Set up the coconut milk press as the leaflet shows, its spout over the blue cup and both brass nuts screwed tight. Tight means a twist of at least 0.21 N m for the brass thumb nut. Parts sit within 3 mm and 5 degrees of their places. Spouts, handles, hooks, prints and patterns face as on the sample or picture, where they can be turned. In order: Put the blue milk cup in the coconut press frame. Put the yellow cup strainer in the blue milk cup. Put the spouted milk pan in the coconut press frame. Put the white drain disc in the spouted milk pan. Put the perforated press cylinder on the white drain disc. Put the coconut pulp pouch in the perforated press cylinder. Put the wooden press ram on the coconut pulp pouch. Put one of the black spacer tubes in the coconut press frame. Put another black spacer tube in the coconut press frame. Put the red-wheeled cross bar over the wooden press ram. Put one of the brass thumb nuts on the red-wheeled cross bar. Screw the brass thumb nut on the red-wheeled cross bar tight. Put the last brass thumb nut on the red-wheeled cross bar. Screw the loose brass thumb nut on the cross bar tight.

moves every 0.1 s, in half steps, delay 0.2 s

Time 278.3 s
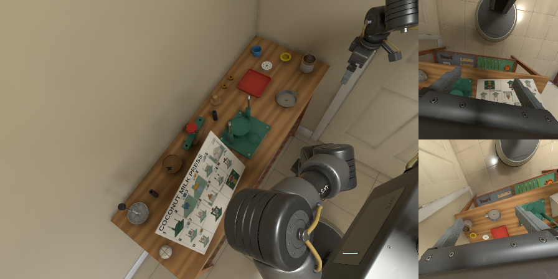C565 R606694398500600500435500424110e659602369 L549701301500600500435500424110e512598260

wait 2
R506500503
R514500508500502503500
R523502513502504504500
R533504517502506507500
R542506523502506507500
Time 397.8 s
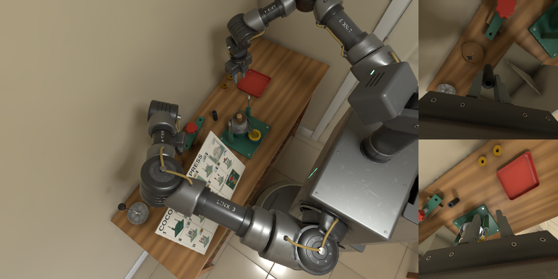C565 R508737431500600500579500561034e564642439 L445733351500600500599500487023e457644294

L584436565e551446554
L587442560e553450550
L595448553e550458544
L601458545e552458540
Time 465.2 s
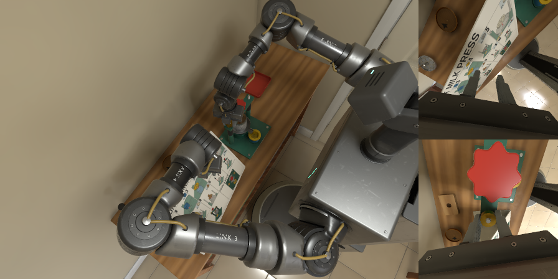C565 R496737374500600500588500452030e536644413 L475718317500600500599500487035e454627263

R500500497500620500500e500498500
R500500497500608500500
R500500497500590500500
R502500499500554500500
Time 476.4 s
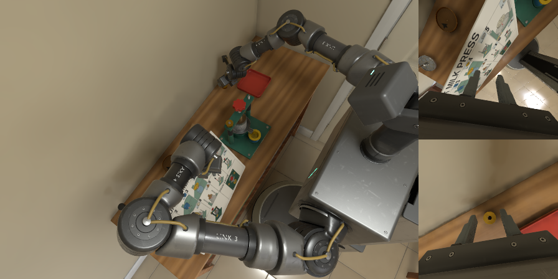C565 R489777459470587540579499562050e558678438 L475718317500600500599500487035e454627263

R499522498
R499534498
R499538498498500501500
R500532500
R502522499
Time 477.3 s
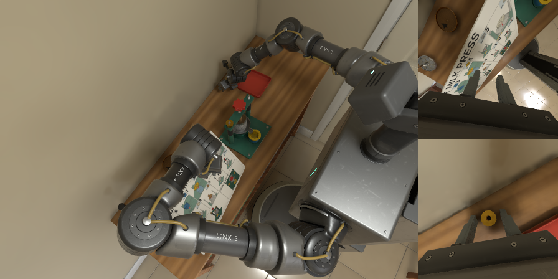C565 R489786459469587539579500562050e557685436 L475718317500600500599500487035e454627263

R500500500500500500475
hold
R500500500
hold
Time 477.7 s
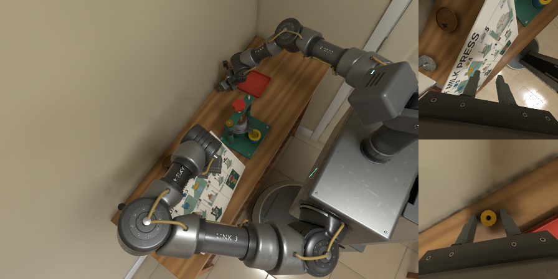C565 R489786458469587539579500562036e557685436 L475718317500600500599500487035e454627263

hold
hold
R500500500500500500494
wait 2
R500484500500498500500
R500464497500492500500
R501432492500480500500
R503410482500468500500
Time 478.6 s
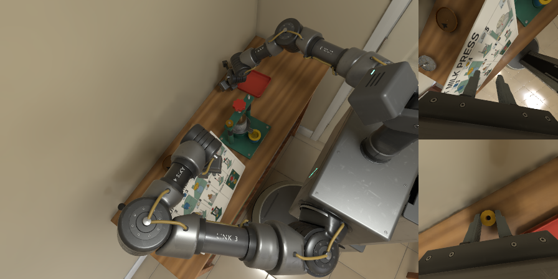C565 R489785458469587539578500562029e558684436 L475718317500600500599500487035e454627263

R505398475500462500500
R506396466500460500500e540416532
R506400458500460500500e538420523
R507402452500460500500e538422517
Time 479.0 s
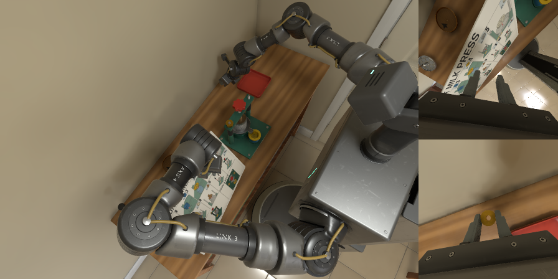C565 R489770455462587533566500575029e564672443 L475718317500600500599500487035e454627263

R507404449499460498500
R509404448499460498500
R514406446499460498500
R519410442500460500500
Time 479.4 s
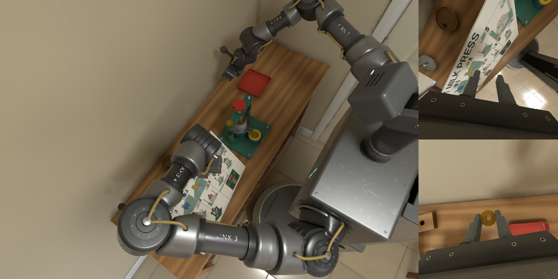C565 R490748445454587520540500592029e574653447 L475718317500600500599500487035e454627263

R525412440500460500500
R531416437500460500500
R537422432499460498500e545448501
R546432427499460498500e547452500
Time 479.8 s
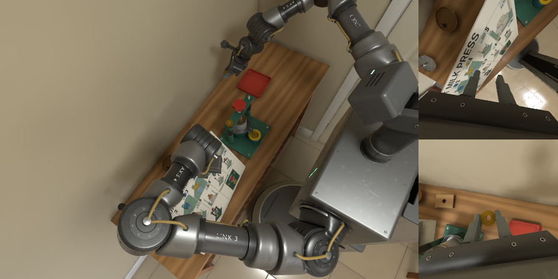C565 R494730434450587508514499599029e583643448 L475718317500600500599500487035e454627263

R553446423499460498500e545464501
R561462420500460500500e545476504
R564488417499460498500e535494507
R562514421499462498500e527506511
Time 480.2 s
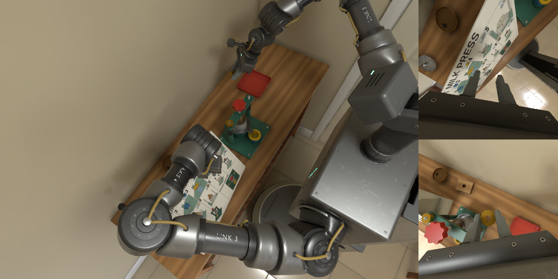C565 R504718420450587494487499599029e592635449 L475718317500600500599500487035e454627263

R549540437499464498500e513526512
R535552457498470501500e505536512
R517548477498480501500
R508534491500490500500
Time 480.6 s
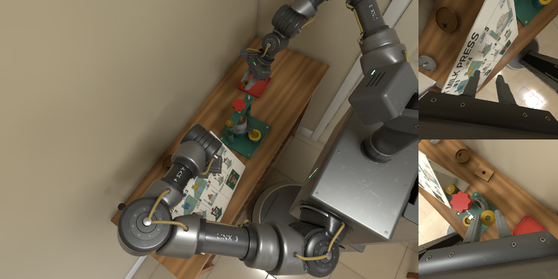C565 R515721406454587482463499593029e595639451 L475718316500600500599500487035e454628263

R503518497499496498500
hold
R500500500500500500500
hold
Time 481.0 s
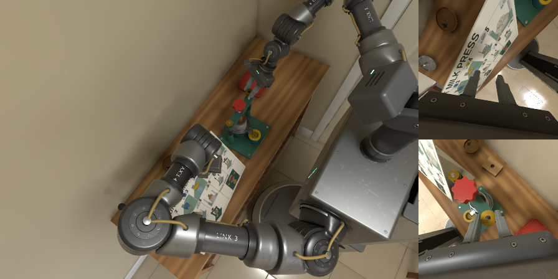C565 R516728404455587478456500590029e594642451 L475718317500600500599500487035e454627263

hold
R500502500
R500506500
R500508500
R500510500
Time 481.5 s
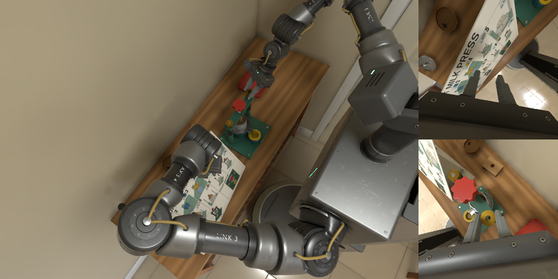C565 R516728404455587478456500590029e594642451 L475718317500600500599500487035e454627263

R500510500
R502512499
R502510499
R502510499
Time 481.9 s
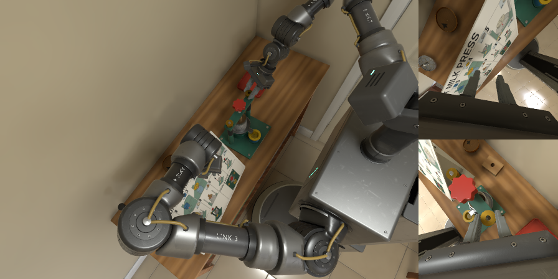C565 R516730404455587478456500590029e594643452 L475718317500600500599500487035e454627263

R500510500
R500512500
R500512500
R500510500
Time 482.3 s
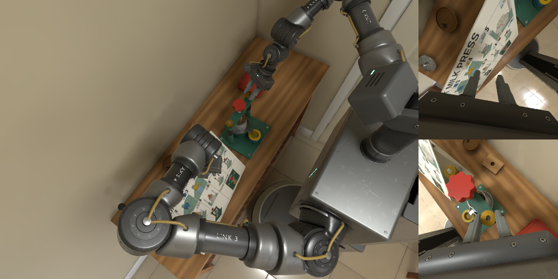C565 R516732404455587478456500590029e593645452 L475718317500600500599500487035e454627263

R500508500
hold
hold
R500500500500500500511
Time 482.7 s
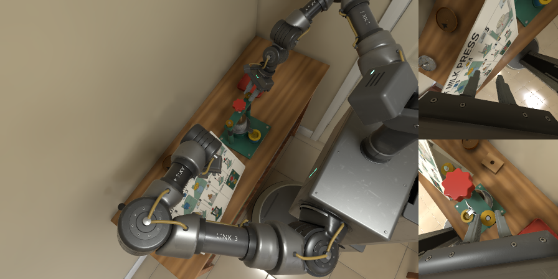C565 R516734404455587478456500590029e593647452 L475718317500600500599500487035e454627263

hold
hold
hold
hold
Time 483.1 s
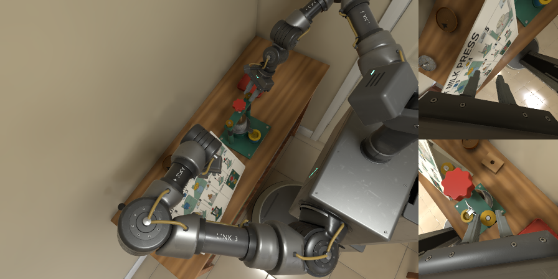C565 R516734404455587478456500590040e593647452 L475718317500600500599500487035e454627263

R502500499502500496500
R502500499505500490500
R500502500510500481500
R500504500514500473500
R500504500515500469500
